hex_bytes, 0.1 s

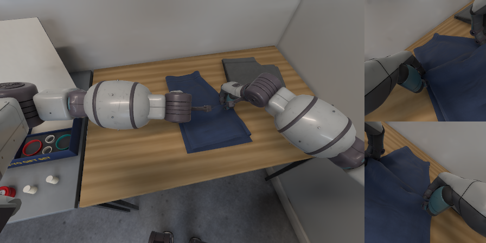R 200 615 465, -1 100 0, -27 -1 96, 3, tips 23 50 151, 29 73 154, 6 73 154. L -17 614 422, -1 100 4, 20 5 -98, 0, tips 22 -54 151, 28 -75 154, 6 -69 153. Base. Head 10 58. Camera 646, 0 85 52, 100 0 0

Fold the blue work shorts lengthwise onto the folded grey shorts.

8018047CF800800800FFF8008008008008008008008008008037F87CC800800800FFF800800800800800800800800800800800800800800
